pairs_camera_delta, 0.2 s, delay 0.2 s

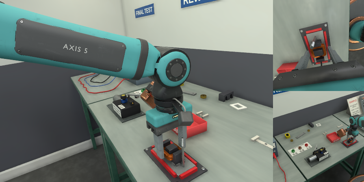R 94 153 472, 12 93 34, -89 26 -39, 61. Camera 357, -12 -93 -34

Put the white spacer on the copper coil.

position x=+6 y=-71 z=-13 rotation rx=+0.0 ry=-1.1 rz=-0.7
